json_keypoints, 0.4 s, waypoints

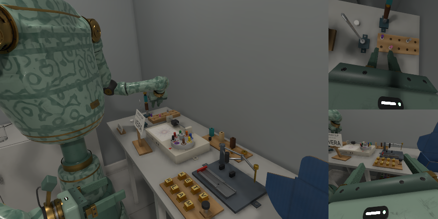R 298 -256 175, 65 76 -8, 75 -61 25, 110. L 248 510 140, -34 50 -80, 84 55 -1, 26. Base. Camera 543 -630 543, -19 92 -35, 98 18 -8
{"right": {"points": [220.7, -346.8, 184.1, 249.5, -215.9, 158.3, 347.0, -295.5, 191.1]}, "left": {"points": [288.2, 449.9, 235.1, 267.1, 523.1, 139.5, 228.3, 497.7, 139.9]}, "base": [0.0, 0.0, 0.000]}

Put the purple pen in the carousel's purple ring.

{"right": {"points": [220.6, -346.8, 184.1, 249.5, -215.9, 158.3, 346.9, -295.5, 191.1]}, "left": {"points": [254.4, 522.4, 208.8, 215.4, 588.4, 113.6, 184.3, 553.9, 113.8]}, "base": [-0.1, 0.1, 0.000]}
